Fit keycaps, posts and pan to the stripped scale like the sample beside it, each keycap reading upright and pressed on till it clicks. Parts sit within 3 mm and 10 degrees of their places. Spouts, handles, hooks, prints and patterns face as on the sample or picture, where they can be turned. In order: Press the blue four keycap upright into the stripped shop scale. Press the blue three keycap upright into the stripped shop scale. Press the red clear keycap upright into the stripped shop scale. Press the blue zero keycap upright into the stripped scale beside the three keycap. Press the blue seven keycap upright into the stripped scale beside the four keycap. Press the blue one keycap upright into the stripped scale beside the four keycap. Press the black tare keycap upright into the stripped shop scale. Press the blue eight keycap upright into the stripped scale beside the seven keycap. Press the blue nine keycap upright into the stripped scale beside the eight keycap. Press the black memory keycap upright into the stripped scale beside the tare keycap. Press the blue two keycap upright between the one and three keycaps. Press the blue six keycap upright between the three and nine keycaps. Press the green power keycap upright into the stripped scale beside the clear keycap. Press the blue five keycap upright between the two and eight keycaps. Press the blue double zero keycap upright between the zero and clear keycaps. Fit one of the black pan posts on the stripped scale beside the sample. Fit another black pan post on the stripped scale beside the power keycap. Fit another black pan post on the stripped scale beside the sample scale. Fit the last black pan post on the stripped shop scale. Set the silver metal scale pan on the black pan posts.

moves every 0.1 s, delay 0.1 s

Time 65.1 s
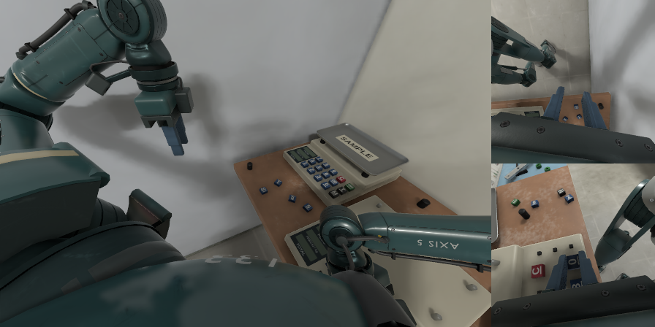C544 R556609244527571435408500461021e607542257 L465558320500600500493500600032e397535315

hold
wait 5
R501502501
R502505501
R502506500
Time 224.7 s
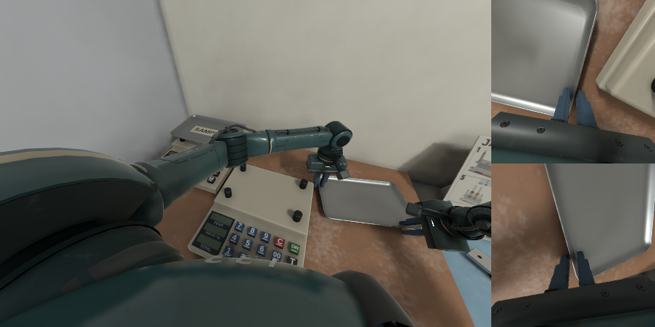C544 R619622304505594534513466593003e627556212 L569619345507600499401507514005e491564328

hold
hold
hold
R500497500 L500497500
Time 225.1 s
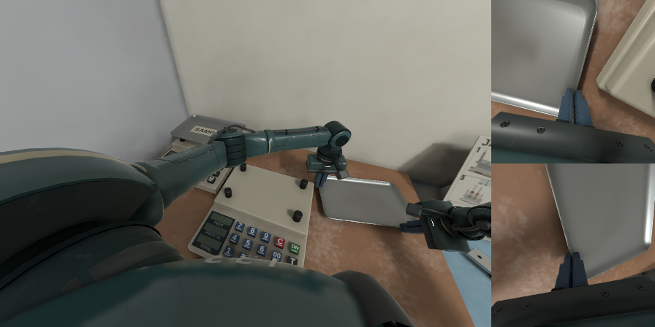C544 R619622304505594534513466593002e628556212 L569619345509600499401509514004e490565329

R500493500 L500493500
R500485500 L500486500e503489502
R500477501 L499480500
R499469501e503484498 L499472500
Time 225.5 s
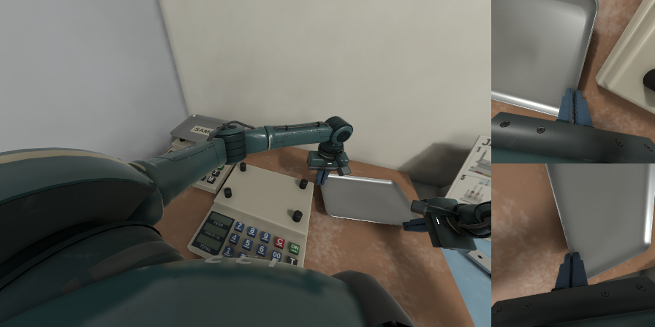C544 R619617304504594534513466593002e628553212 L569613345509600498401509514004e490562330

R498464500 L499466500
R493461500 L494462501502500502500
R485461499501501499500 L487463501502501502500
R471469498500502499500 L475471502501502502500
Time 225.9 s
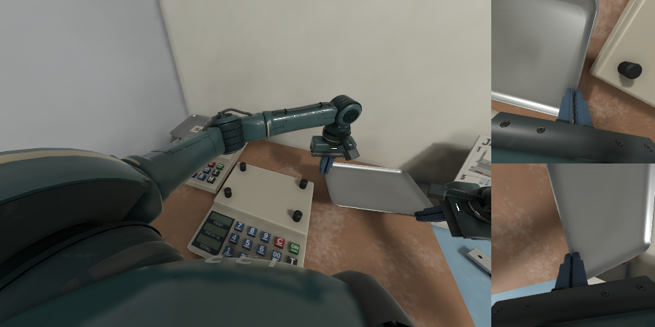C544 R616601303505594534514466593002e629547211 L566598345509600498402509516004e487555333

R460479498500502499500 L465480503501503502500
R454487499500503499500 L460487504501503502500e465494513
R453490498500503500500 L459491503501503502500e464497510
R453492498500503500500 L459493503501503502500e465500507
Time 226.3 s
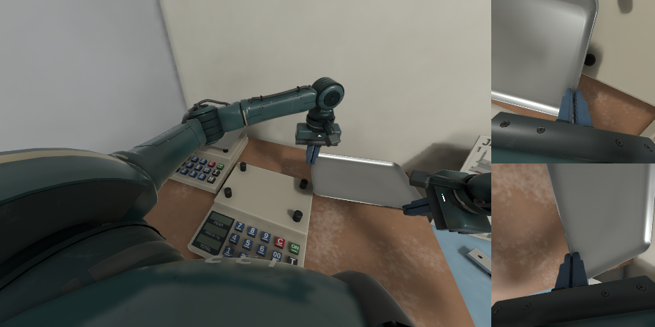C544 R595594302507594533520466592002e628545217 L547591346509600497403509521004e471555338

R452494498500503499500 L459495503501503502500e465498506
R452496498501503499500 L459496503502503502500e464498504
R452496498500503499500 L459496502502503502500
R452496498500503499500 L459497502501503502500
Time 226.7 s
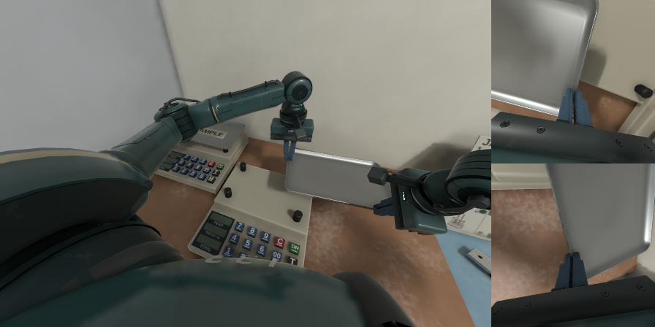C544 R577592301509594533525465591002e625544229 L531589348509600498404509526004e453554340

R451498498500503500500 L459498502501503502500
R451499498500503500500 L459499502501503502500
R452499498500503499500 L460500502501504502500
R452499499500503499500 L460500503502503502500
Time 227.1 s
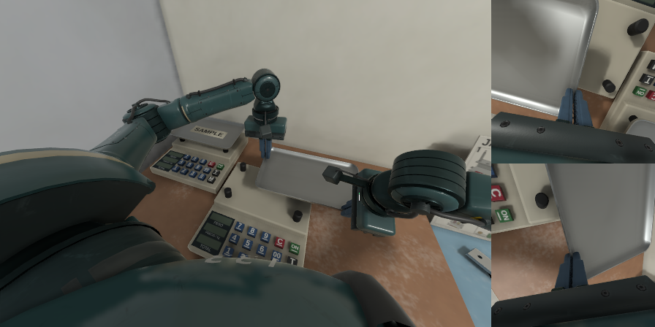C544 R556592299511594533530465589002e616545245 L513588349509600497406509532004e436554338

R453500499500502499500 L460501502502503502500
R456502499500502499500 L464502502502503502500
R462503499500502499500 L469502501501503502500
R469503500499501499500 L475503501501502502500
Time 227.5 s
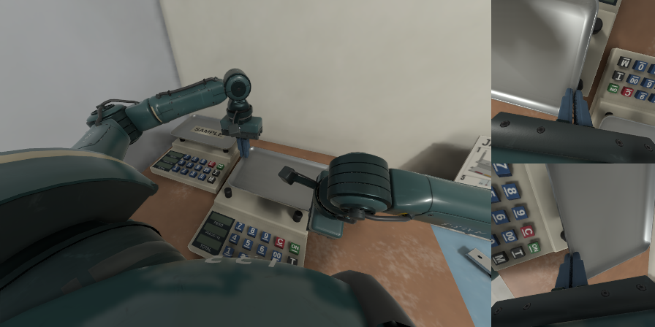C544 R538592298512594533534465587002e603546260 L497589350508600497407509537004e422552332

R476503500499501499500 L481504500
R484504500 L488504499501501501500
R491504501 L494504499
hold
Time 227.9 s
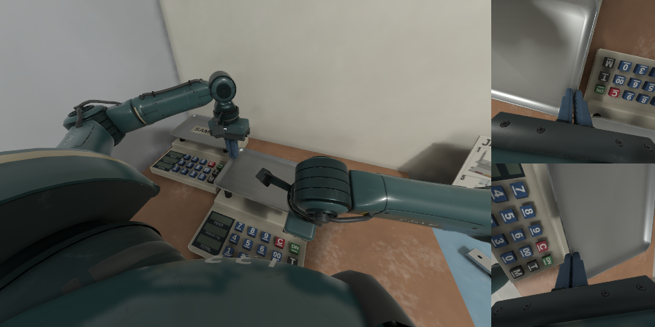C544 R530594298513594532536465587002e597547265 L491591351509600496408509538004e416551329

hold
R499500501
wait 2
R499500501500499498500 L501501499
R499501502 L500503499502499500500
R499504502500498497500 L498507499
R498507502 L499510499502499500500
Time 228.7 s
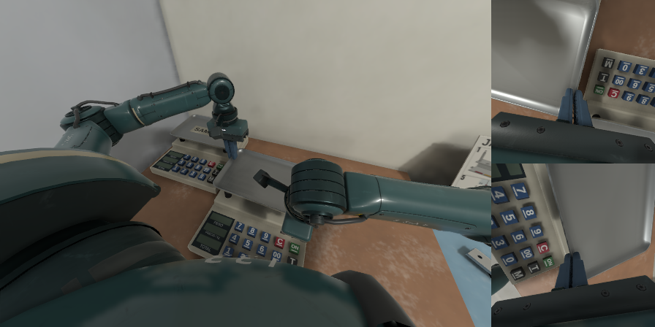C544 R530595298513594533535465587002e596547265 L490592351510599497408510538004e414551328

R499508502499499498500 L500510499
R499506501 L500508499
R499505501 L501506499
R499505501 L501506499
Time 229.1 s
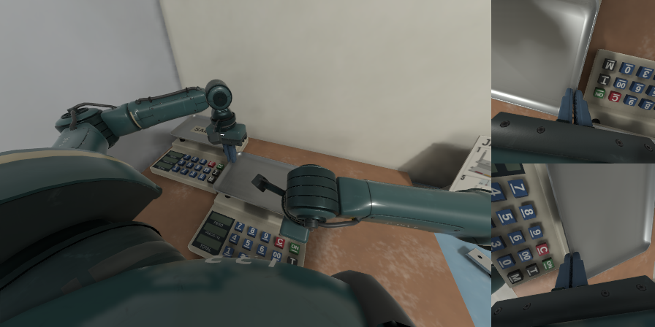C544 R530598298514594532534465587002e596548265 L490596351511599497408511537004e413552327

R500505501 L501506499
R500504502 L501505499
hold
R499501501
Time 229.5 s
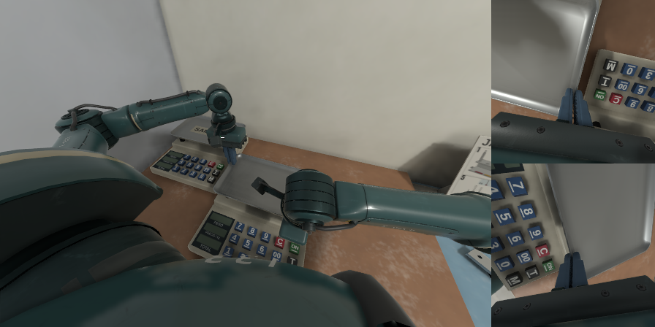C544 R530600299514594532534465587002e596549265 L490598351511599497408511537004e413552327

hold
hold
R500500501 L501501499
R500500500500499499520 L500500500501500501518
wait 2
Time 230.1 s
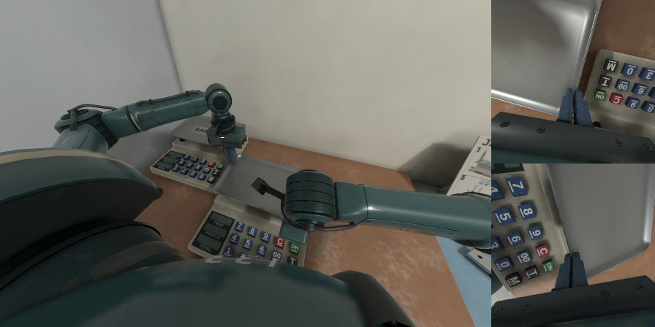C544 R530599299514593533534464587002e596549265 L490597351511599497408511537013e413552327

hold
L500500500
hold
R501500500500500499500
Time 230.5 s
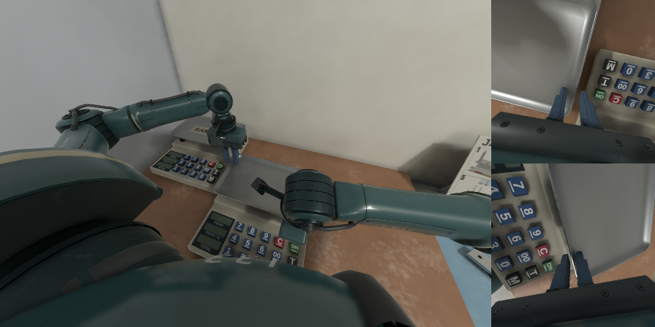C544 R530599299515593533533464587022e596549265 L490597351510599498408510537022e413552327

hold
L500499500
R500496500 L500495500
R500489499 L500490499
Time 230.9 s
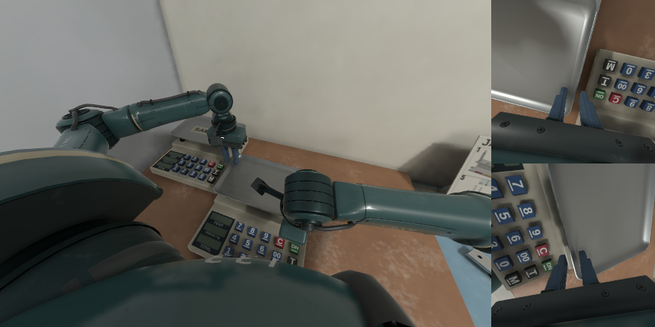C544 R530599299515593533533464587022e596548266 L490597351510599498408510537022e413552328

R497480496e498483503 L498481496
R494472493500500500523e497470504 L495471492500500500523e495487499
R491464487e494459504 L491463487
R488459482e492455502 L489459483e492487495
